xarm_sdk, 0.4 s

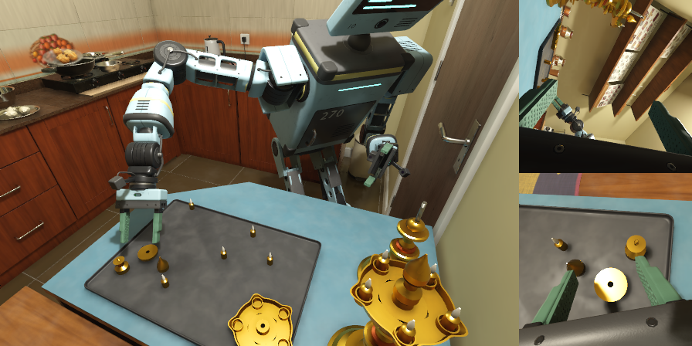R 322 -743 79, 59 -26 -77, -41 -91 -1, 70. L 348 -37 122, 53 -82 21, 2 26 97, 110. Base. Camera 858 -633 578, -77 31 -56, 38 93 -1
right.set_servo_cartesian([322.1, -743.5, 79.0, -178.9, -40.0, -25.1])
right.set_gripper_position(537)
left.set_servo_cartesian([347.5, -36.9, 121.7, 77.6, 8.9, 31.2])
left.set_gripper_position(850)
base.move(0.0, 0.0, 0.0)

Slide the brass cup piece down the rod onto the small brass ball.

right.set_servo_cartesian([321.3, -742.3, 72.7, -179.1, -40.0, -25.0])
left.set_servo_cartesian([347.7, -36.8, 121.6, 77.6, 8.9, 31.2])
base.move(-0.1, 0.0, 0.0)
